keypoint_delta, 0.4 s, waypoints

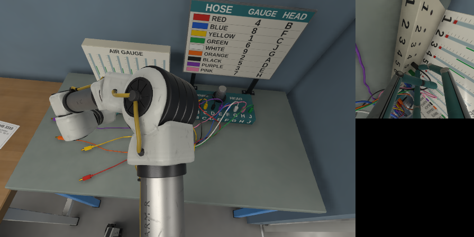R -172 627 480, 33 56 76, 22 -83 51, 44, tips 0 53 154, 8 14 200, -7 14 200. Base. Camera 692, 5 84 54, 100 -6 0

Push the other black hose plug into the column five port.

R504487509501493504496514492t500500500i486488495m514488494 B500500500
